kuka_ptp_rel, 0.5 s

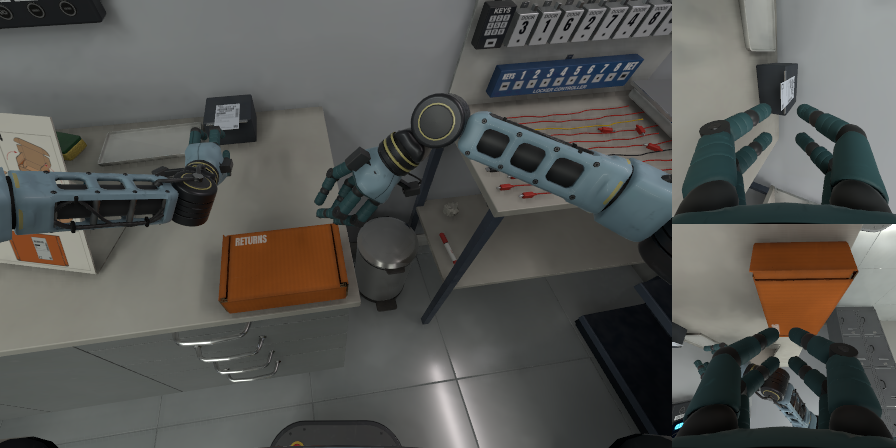R joints 70 37 -77 97 103 -61 -137, 463 8 1056, -8 66 -75, -99 -13 0, 9, tips 19 -13 131, 19 13 131, -19 13 131, -19 -13 131. L joints 87 44 -123 94 -5 -55 -61, 664 257 1016, 93 13 -33, 33 4 94, 26, tips 18 21 131, 19 -21 131, -19 -21 131, -19 21 131. Torso joints 803. Base. Head 0 55. Camera 126 1 1492, 58 0 -82, 0 -100 0

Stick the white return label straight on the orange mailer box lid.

R: PTP_REL {A1 0.04, A2 0.12, A3 -0.03, A4 0.38, A5 -0.14, A6 0.09, A7 0.28}
L: PTP_REL {A1 -2.47, A2 -8.32, A3 2.52, A4 -18.17, A5 3.44, A6 10.04, A7 -1.56}
L: GRIP(25.8)
